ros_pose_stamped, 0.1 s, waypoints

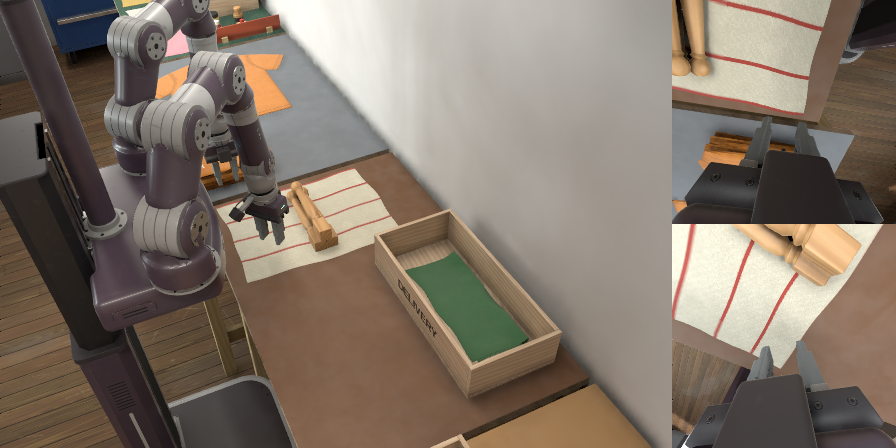R 282 75 892, 2 0 -100, 64 -77 1, 35. L 241 334 908, 0 0 -100, -100 0 0, 35. Base. Camera 55 -1057 1923, 25 71 -66, 92 -38 -6
right_pose: {position: {x: 0.2817, y: 0.0750, z: 0.8921}, orientation: {x: 0.941, y: 0.339, z: 0.009, w: 0.003}}
right_gripper: {position: 0.0352}
left_pose: {position: {x: 0.2412, y: 0.3345, z: 0.9077}, orientation: {x: 0.706, y: -0.708, z: 0.000, w: 0.002}}
left_gripper: {position: 0.0346}
base: {forward: 0.0000, left: 0.0000, turn_left: 0.000}

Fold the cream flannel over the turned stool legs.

right_pose: {position: {x: 0.2665, y: 0.0657, z: 0.8910}, orientation: {x: 0.890, y: 0.456, z: 0.006, w: 0.001}}
left_pose: {position: {x: 0.2366, y: 0.3336, z: 0.9019}, orientation: {x: 0.706, y: -0.708, z: -0.001, w: 0.001}}
base: {forward: -0.0001, left: 0.0007, turn_left: 0.000}
